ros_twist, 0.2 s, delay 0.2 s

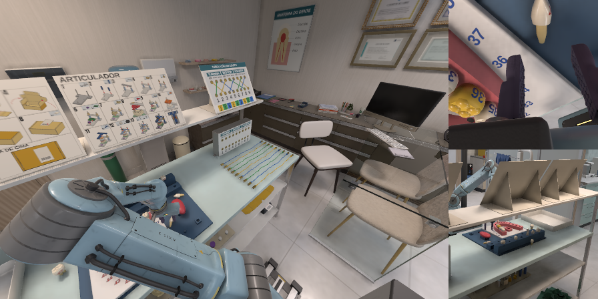R 467 61 62, 2 -1 -100, -55 -84 0, 38. Base. Camera 5 124 696, 61 -57 -56, -68 -73 0

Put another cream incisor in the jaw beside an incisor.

twist: {linear: {x: 0.000, y: 0.000, z: 0.000}, angular: {x: 0.00, y: 0.00, z: 0.00}}
gripper: {position: 0.038}
cmd_vel: {linear: {x: 0.000, y: 0.000}, angular: {z: 0.00}}
